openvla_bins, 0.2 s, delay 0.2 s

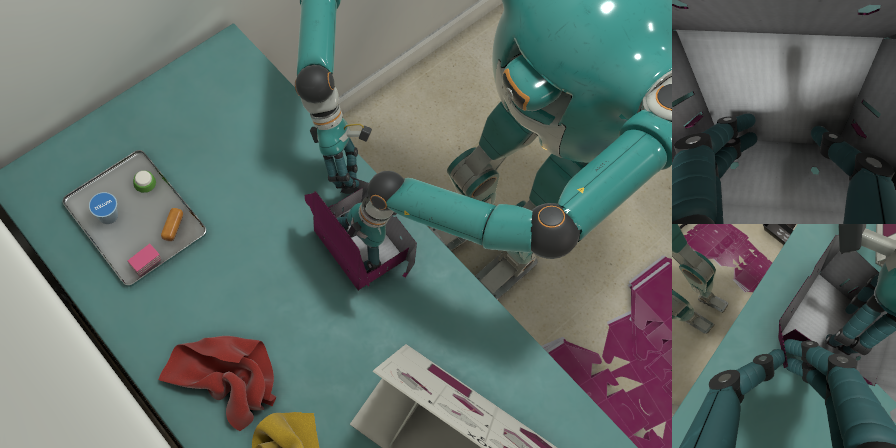R 30 -92 1763, 30 74 60, -33 68 -66, 0, tips 0 -7 144, 12 8 145, -12 9 146. L 32 56 1742, -26 50 83, 55 78 -30, 60, tips 0 39 145, 12 -39 147, -12 -38 147. Base. Camera 1624, 4 -42 -91

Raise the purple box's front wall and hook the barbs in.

126 130 128 133 133 126 0 128 128 128 128 128 128 128 127 128 128 128 128 128 128 128 125 128 128 128 128 129 128 128 128 128 128 128 128
